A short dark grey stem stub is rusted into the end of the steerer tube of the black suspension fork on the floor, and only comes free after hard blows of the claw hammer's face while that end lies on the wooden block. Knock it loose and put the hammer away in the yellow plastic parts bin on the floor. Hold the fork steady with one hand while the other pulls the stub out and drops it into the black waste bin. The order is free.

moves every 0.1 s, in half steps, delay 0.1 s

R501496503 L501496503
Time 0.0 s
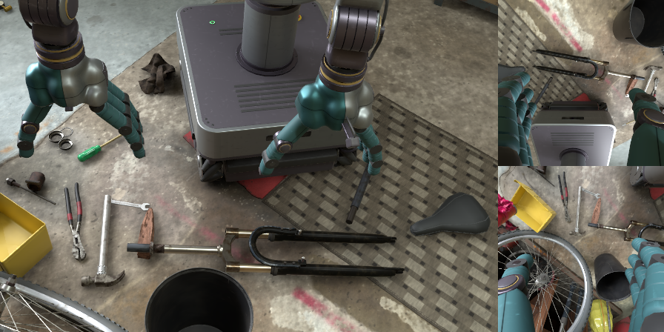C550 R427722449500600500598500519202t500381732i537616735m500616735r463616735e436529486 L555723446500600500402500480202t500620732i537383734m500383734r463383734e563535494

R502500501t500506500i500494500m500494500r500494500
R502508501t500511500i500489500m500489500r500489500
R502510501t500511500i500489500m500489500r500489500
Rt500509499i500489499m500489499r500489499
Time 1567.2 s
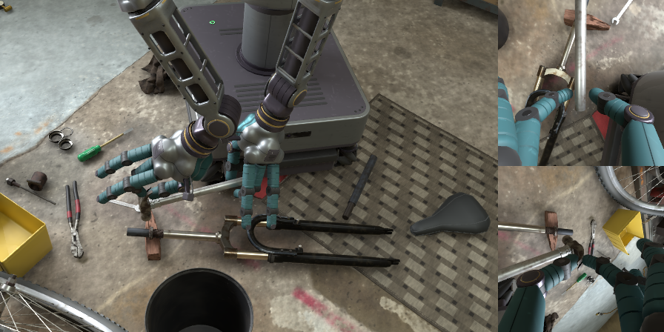C550 R456787467447585503417450475004t500482732i537625732m500514734r463624732e451617491 L513804491468594488464500593033t500532732i537342712m500470735r463336706e558612505

L499492502i500493494
L500488500
L500486500
hold
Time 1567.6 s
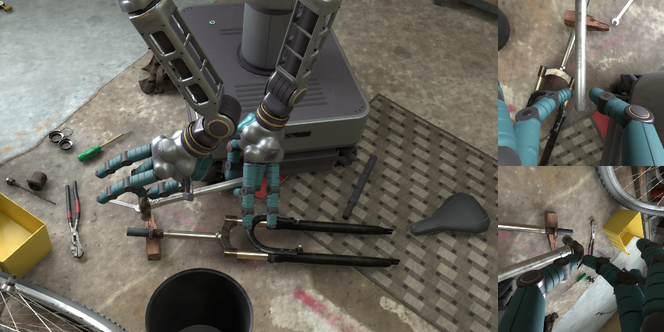C550 R456787467447585503417450475004t500482732i537625732m500514734r463624732e451617491 L513803491468594487463500593033t500532732i537337708m500470735r463336706e557611504

hold
L501496503
hold
hold
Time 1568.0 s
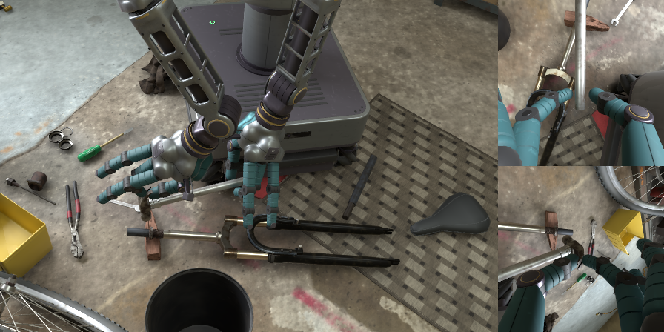C550 R456787467447585503417450475004t500482732i537625732m500514734r463624732e451617491 L513802491468594487464500593033t500532732i537336707m500470735r463336706e557610504

hold
Lt500495500m500506500
hold
Lt500495500m500506500
Lt500495500m500506500
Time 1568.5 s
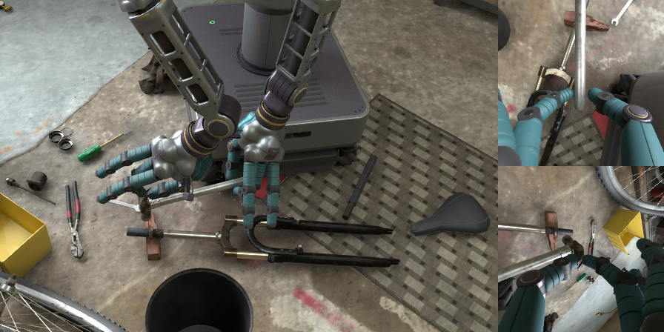C550 R456787467447585503417450475004t500482732i537625732m500514734r463624732e451617491 L513802491468594488464500593025t500528732i537336707m500475735r463336706e557610504

Lt500495500m500506500
Lt500495500m500506500
Lt500499500m500502499
Lt500493497i500503502m500512495r500505504
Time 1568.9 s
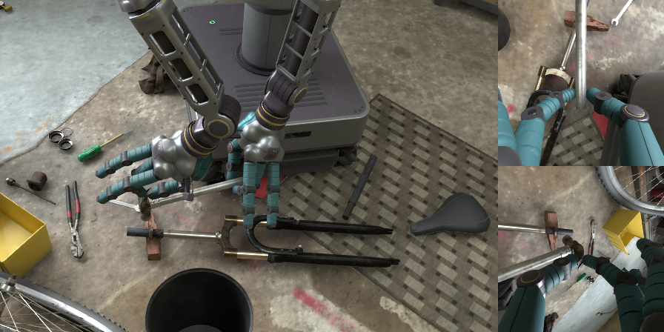C550 R456787467447585503417450475004t500482732i537625732m500514734r463624732e451617491 L513802491468594488464500593018t500524732i537336707m500479736r463336706e557610504

Lt500486494i500507506m500523490r500510508
Lt500481492i500511509m500529487r500510508
Li500510508r500510508
Lt500482493i500510508m500529487r500510507
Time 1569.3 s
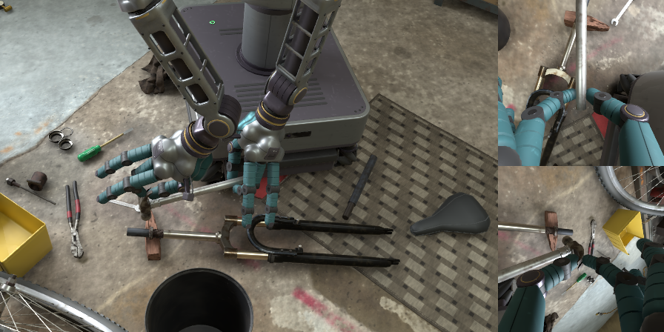C550 R456787467447585503417450475004t500482732i537625732m500514734r463624732e451617491 L513802491468594488464500593014t500523731i537344714m500481734r463345714e557610504

Li500510507r500510507
Li500511507r500511507
Li500511507r500511507
Li500511507r500511506
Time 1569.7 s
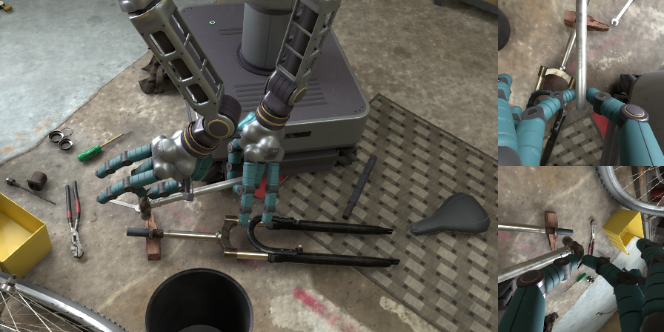C550 R456787467447585503417450475004t500482732i537625732m500514734r463624732e451617491 L513802491468594487464500593014t500522731i537357723m500481734r463357722e557610504

R498498499502500496500 L496496498501500498500i500511506r500511506
R493506497503500493500 L493496497502500494500r500511506
R485518494505500487500 L487496495505500489500i500505502r500510505
R481528494505500483500 L483494493507500483500i500505502
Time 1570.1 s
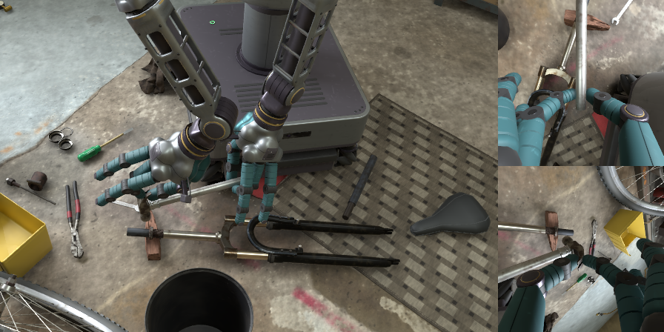C550 R455789467450586504416452475004t500482732i537625732m500514734r463624732e450617491 L512802491471595489464500593014t500522731i537369729m500481734r463370730e555609504

R480534492506500481500 L481494492506500481500i500506502
R483534495506500479500e467526528 L481494494506500481500
R489526495506500481500e472524525 L485494500506500485500
R492520499502500484500e478520521 L489494500505500487500
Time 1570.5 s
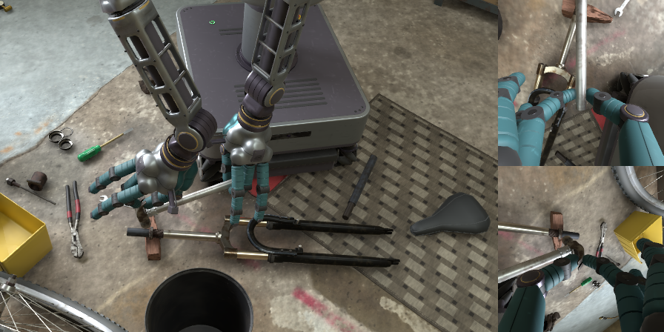C550 R451797465460591509411464472004t500482731i537625732m500515734r463624732e445621496 L509802490483598494463499593014t500522731i537375732m500481734r463375732e543607507

R499514497501500487500e486518518 L496494494503500488500e490506504
R497514501501500487500 L497496492502500490500
R500512500500500489500 L500496489500500489500
R499504502501500492500
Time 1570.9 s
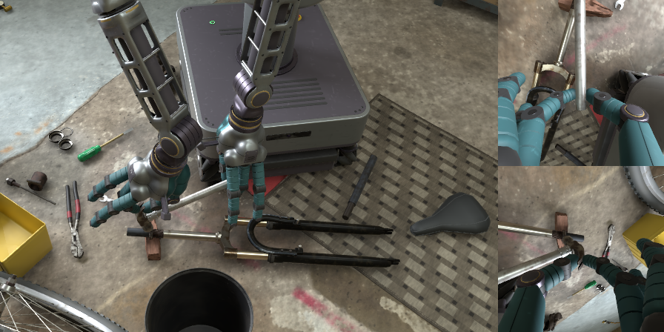C550 R450802465468594511408472472004t500482731i537625732m500515734r463624732e442625500 L508802491489599497463498593014t500522731i537375732m500481734r463375732e539607509

R502498501 L502494490
R504494502m500478491 L498496499500500500500
L499496502
hold
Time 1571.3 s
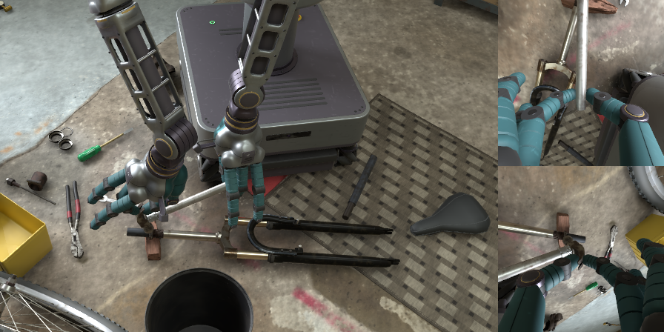C550 R450803465470595512408474472004t500483731i537625732m500515735r463624732e441626501 L509802489493600497464500593014t500522731i537375732m500481734r463375732e540607509

hold
hold
R502494501501500498500 Le522510494
R502496501 L497496501500500500500
hold
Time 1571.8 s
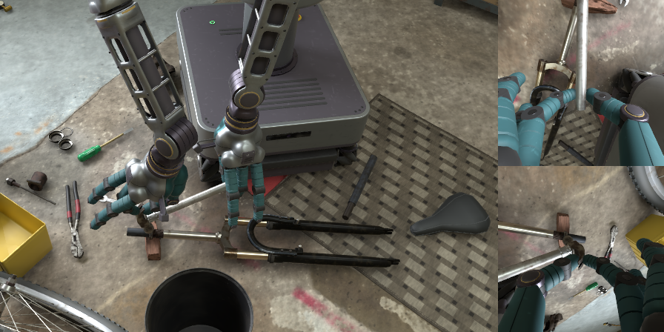C550 R450804465470595512408474472004t500483731i537625732m500515735r463624732e441626501 L509802489493600497464500593014t500522731i537375732m500481734r463375732e541608508

L499496502
hold
hold
R503488503500500500500 L499496502499500502500
R504480502498500504500 L500496504500500506500
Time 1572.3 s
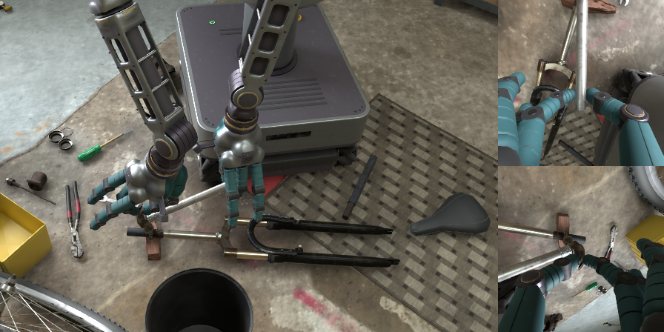C550 R450804464470595512408474472004t500483731i537625732m500515735r463624732e441626501 L508802489493600497464500593014t500522731i537375732m500481734r463375732e542608508

R506472502497500507500t500521490m500476490 L501496509498500510500e487496505
R506466502495500511500 L503496503497500514500e477496510
R506464502495500511500 L502496501495500513500e484498507
R508456501494500515500 L504496502493500517500e510506497
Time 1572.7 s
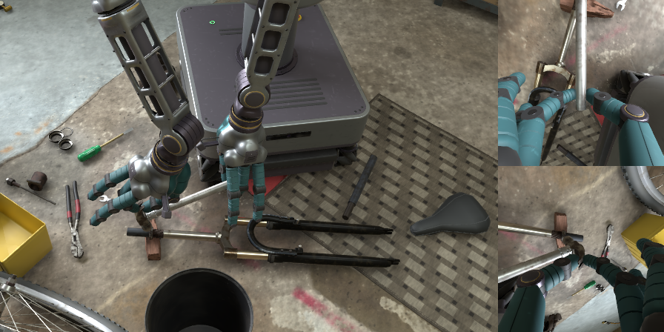C550 R450800465465593509409469472004t500483731i537625732m500515735r463624732e442623499 L509802490487599496464499593014t500522731i537375732m500481734r463375732e538607509

R514440503493502523500 L506498502488498523500e534512490
R519424506490502529500 L511498500485500531500
R523420507489500532500 L509500504486500533500e600538478
R525426508489500532500 L507500505488500534500e628546479
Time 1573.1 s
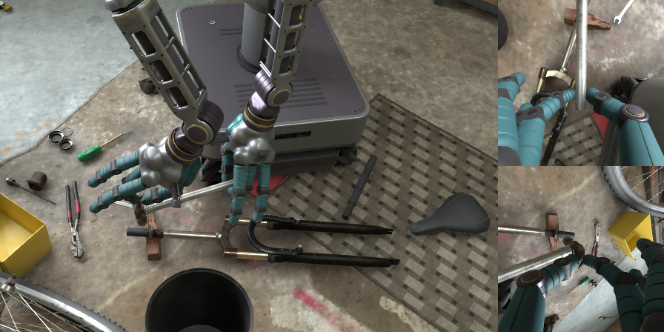C550 R452790465452588504415454475004t500483731i537625732m500515735r463624732e446617493 L509802490472595489464500593014t500522731i537375732m500481734r463375732e543608508

R525438508490500529500 L507500505490498529500e633550485
R519452508495502524500 L505500504493500523500e623546494
R513466505498502516500 L503498503496500516500e595536500
R508478501 L503498503498500510500
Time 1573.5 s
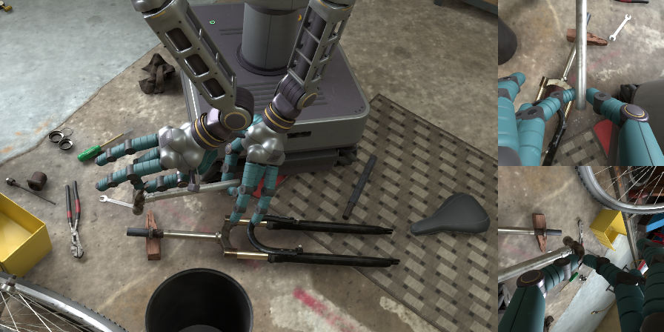C550 R455778467436577497425437479004t500483731i537625732m500515735r463624732e457615488 L509802490454587481464501593014t500522731i537375732m500481734r463375732e565616505

R502486501500500504500 Le535514504
hold
hold
R500492500
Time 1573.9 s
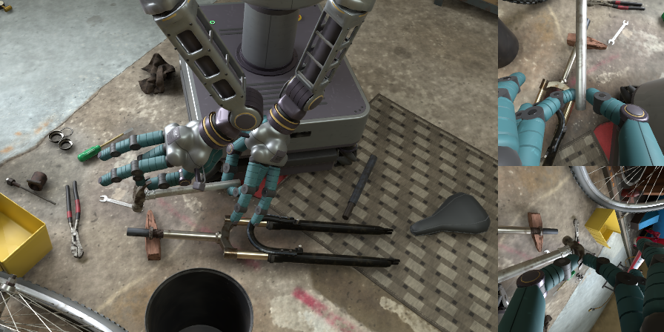C550 R456776467433574497428434480004t500483731i537625732m500515735r463624732e460615487 L510802490451585480464501593014t500522731i537375732m500481734r463375732e573619505

R500496500t500517492m500479491
Rt500507497m500491497
Rt500499500m500501500
Rt500499500
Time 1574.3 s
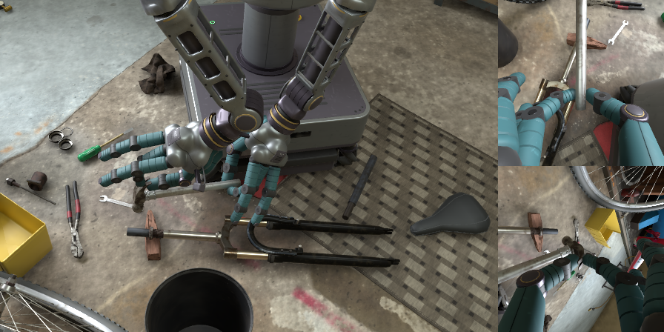C550 R456776467433574498428434480005t500481731i537625732m500515735r463624732e460616487 L510802490451585481464500593014t500522731i537375732m500481734r463375732e573619505

Rt500499499m500502500
Rt500500499m500503500
Rt500499499i500505498m500506500r500505498
R501496503t500491500i500520489m500511500r500521489
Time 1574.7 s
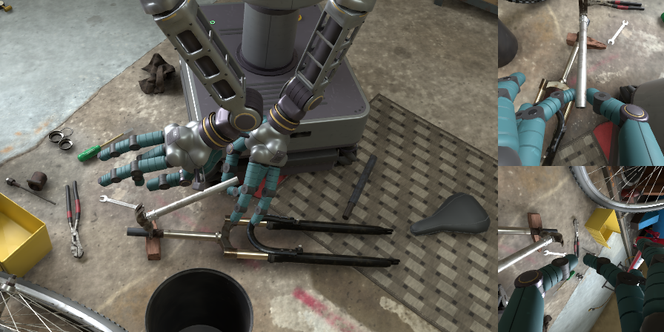C550 R456776467433574497428434480010t500479731i537625732m500517735r463624732e460615487 L510802490451585481464500593012t500522731i537375732m500482734r463375732e573619505

Rt500489500i500522488m500512500r500522488 Li500501501m500519492r500501501
Ri500522487r500526483 Lt500488495m500516493
Ri500519486r500521485 Lt500506503i500480490m500489506r500480490
Ri500516487r500516487 Lt500502503i500460474m500494505r500460474
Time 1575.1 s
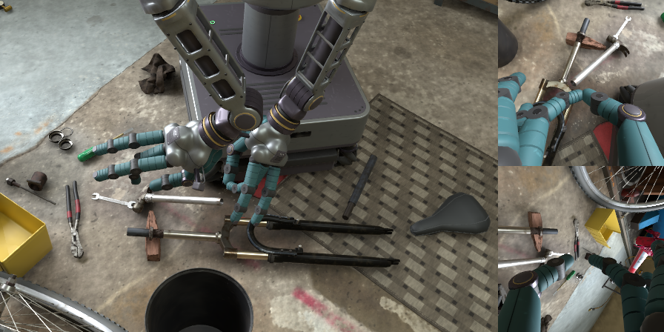C550 R456776467433574497428434480032t500469731i537649719m500529735r463650718e460615487 L510802490451585481464500593000t500515729i537375732m500495729r463375732e573619505

Ri500512490r500509492 Lm500496505
Rr500504496 Lt500498502m500501502
Rr500503498 Lt500496500i500493494m500503500
R499498502t500501501i500501499m500499500r500502499 L502494501t500502500m500495500
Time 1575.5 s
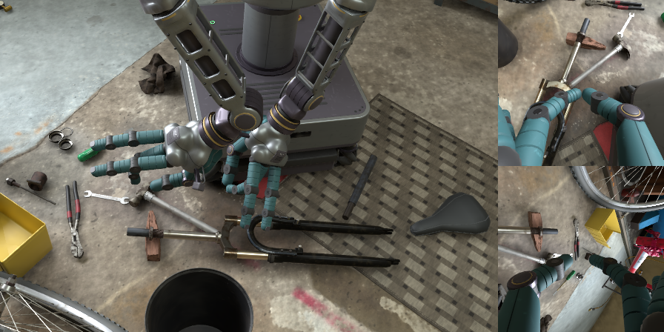C550 R456776467433574498428434480034t500468731i537663707m500530735r463663707e460615487 L510802490451585481464500593000t500517732i537337707m500489735r463337707e573619505

R497502507497506497500t500501500i500498502m500496499r500498502 L511484500501500498500t500508500m500489500
R491508516494514493500i500501500m500499500r500499500 L520472499t500514500m500484500
R486516524492522488500 L531458498502500496500t500517500m500482500
R483522530491528485500r500502498 L539450499502500494500t500514500m500486500
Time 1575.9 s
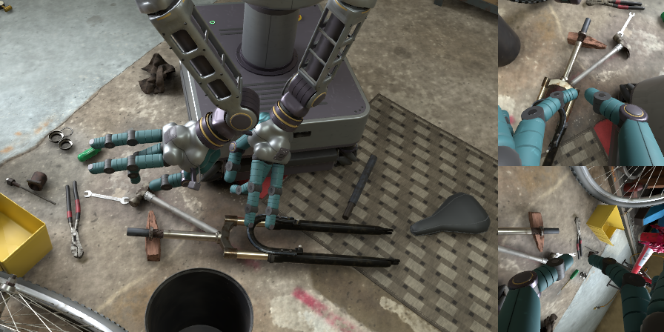C550 R455777469435576500425436486031t500469732i537664707m500528734r463662708e458616488 L512799490452585480463501593019t500525732i537336706m500478735r463336707e573616504

R480524533489530485500 L544442498503500493500
R482524534487530484500r500501500 L546438499506500492500e510434471
R482524534488530482500 L548436498506502492500e518430473
R479526535488532482500 L550436499505502493500
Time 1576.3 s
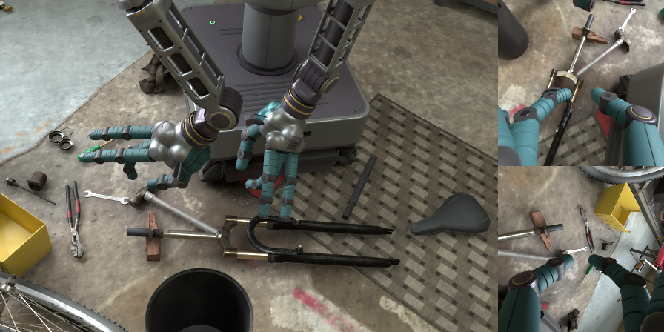C550 R452783476444583507418444508031t500469731i537664706m500528735r463665706e447617492 L522788489457588482463501593041t500536732i537336706m500467735r463336707e572602498

R479526535488532482500 L548438500505502493500
R481526536488530482500 L546440499505500493500
R483526536488530482500 L542446498505500493500
R484526539488530482500e433514553 L539450499504500495500e522448488
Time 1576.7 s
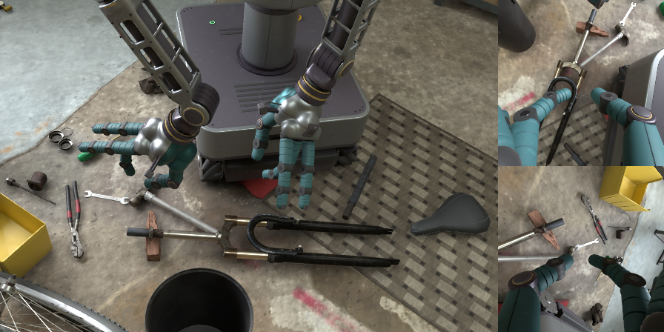C550 R448790483456589511416455531031t500469731i537664706m500528735r463664707e435618499 L532776489461591484463501593041t500536732i537336706m500467735r463336707e573588494

R487528542488530482500e435516558 L532458500504500495500e523456490
R490530546487530484500e438518561 L530462500504500495500
R495532550487530484500 L522470498
R500534554487530484500 L519476501503502497500
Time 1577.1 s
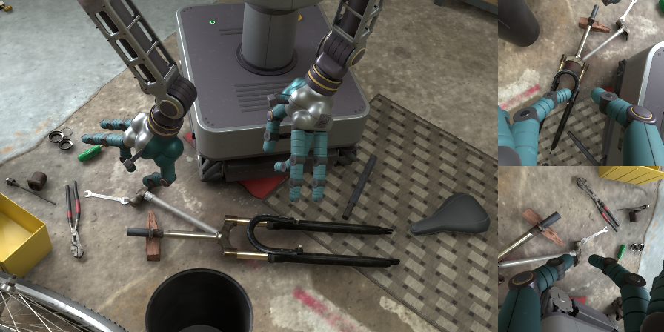C550 R446797491469594512422467553031t500469731i537664706m500528735r463664707e422621510 L538768489465592485462501593041t500536732i537336706m500467735r463336707e575578492

R500534554485530483500 L511484500
R500534554486532481500 L504492502
R500534554488532482500 L501498503500500500500
R498534553487530484500e456530592
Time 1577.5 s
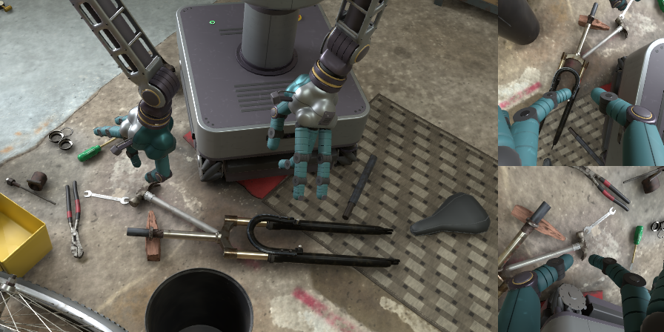C550 R446805502482598509433481572031t500469731i537664706m500528735r463664707e411625524 L540766489465593486463500593041t500536732i537336706m500467735r463336707e576574491

R499536556487530484500e462532599
R499536556487530484500e466534603
R499538549487528484500
R501544546488522487500
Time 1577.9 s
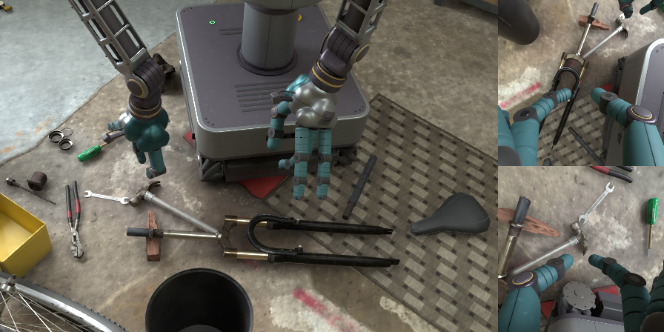C550 R447813512495600504449493586031t500469731i537664706m500528735r463664707e404631542 L540766489465593486463500593041t500536732i537336706m500467735r463336707e576574491

R501550535492514493500
R501554524
R503548514498502499500
R502536512
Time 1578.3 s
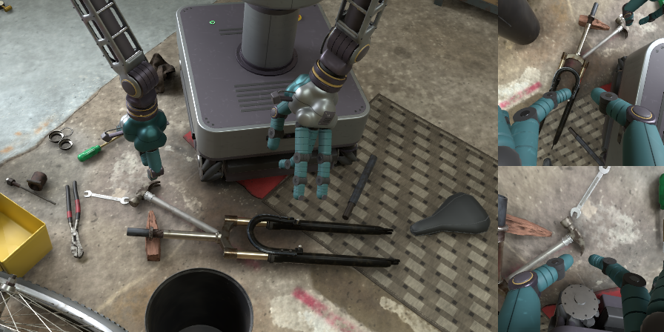C550 R447824519500600501456499590031t500469731i537664706m500528735r463664707e405639554 L540766489465593486463500593041t500536732i537336706m500467735r463336707e576574491

R500518506
hold
hold
hold
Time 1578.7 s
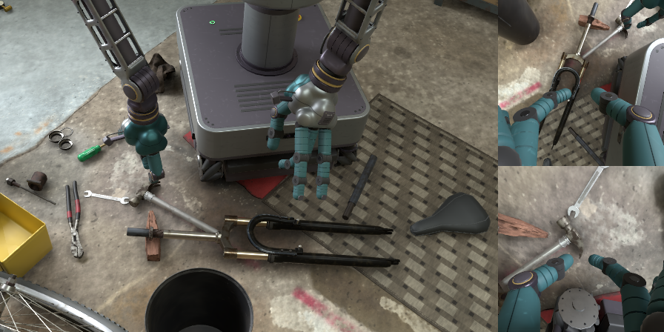C550 R447828520500600500457500590031t500469731i537664706m500528735r463664707e408643555 L540766489465593486463500593041t500536732i537336706m500467735r463336707e576574491

hold
R499514502t500504500m500496500
R498530504500502500500t500503499i500498502m500494498r500498501
R500540506500504500500t500501501i500499500m500498500r500500499
R500538506t500501500m500497499r500500499e534534507
